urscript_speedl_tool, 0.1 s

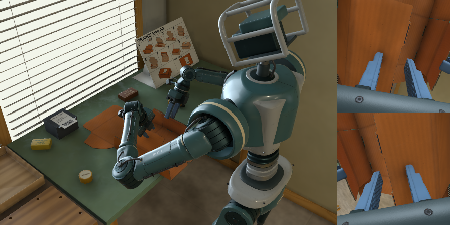R 6 1017 1347, -37 87 -33, 53 49 69, 38. L -86 1018 1237, 24 87 44, 54 -49 69, 35. Base. Camera 1165, 0 60 80, 100 0 0

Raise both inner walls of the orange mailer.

speedl(in_tool([0.010, 0.085, -0.129, -0.41, -0.02, -0.03]), a=5) # right
rq_move(160) # right
speedl(in_tool([0.010, -0.082, -0.133, 0.39, -0.02, 0.02]), a=5) # left
rq_move(163) # left
set_base([0.000, 0.000, 0.00])
